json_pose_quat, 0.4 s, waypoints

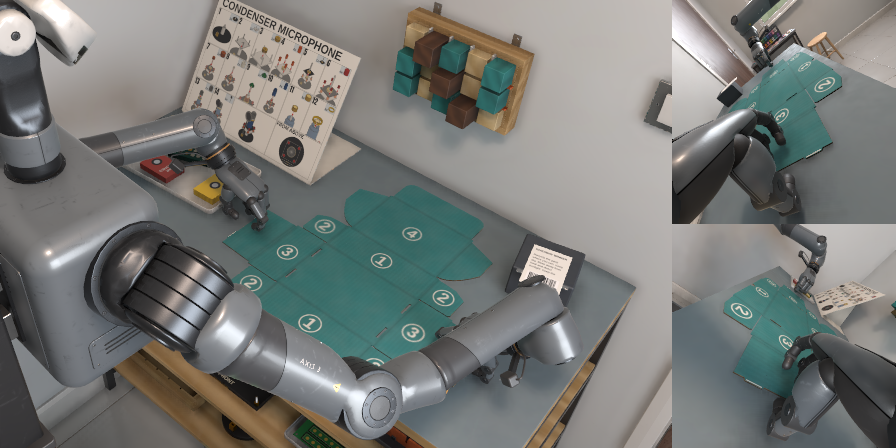R 557 -369 9, 1 14 -99, 8 99 14, 25, tips 17 18 108, 27 75 109, 6 44 75, -13 40 67. L 527 162 11, 2 -11 -99, -19 97 -12, 25, tips 17 -18 108, 27 -75 109, 6 -44 75, -13 -40 67. Camera -245 -700 1059, 58 47 -67, 67 -73 7
{"right": {"position": [0.557, -0.369, 0.009], "rotation": [0.003, 0.039, 0.997, 0.068], "gripper": 0.025, "thumb": [0.017, 0.018, 0.108], "index": [0.027, 0.075, 0.109], "middle": [0.006, 0.044, 0.075], "ring": [-0.013, 0.040, 0.067]}, "left": {"position": [0.527, 0.162, 0.011], "rotation": [0.005, -0.097, 0.994, -0.058], "gripper": 0.025, "thumb": [0.017, -0.018, 0.108], "index": [0.027, -0.075, 0.109], "middle": [0.006, -0.044, 0.075], "ring": [-0.013, -0.040, 0.067]}}

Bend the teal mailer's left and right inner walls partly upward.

{"right": {"position": [0.558, -0.368, -0.006], "rotation": [0.004, 0.039, 0.997, 0.067], "thumb": [0.017, 0.017, 0.108], "index": [0.026, 0.075, 0.109]}, "left": {"position": [0.526, 0.161, -0.005], "rotation": [0.005, -0.099, 0.993, -0.059], "thumb": [0.017, -0.017, 0.108], "index": [0.026, -0.075, 0.109], "middle": [0.006, -0.044, 0.074]}}
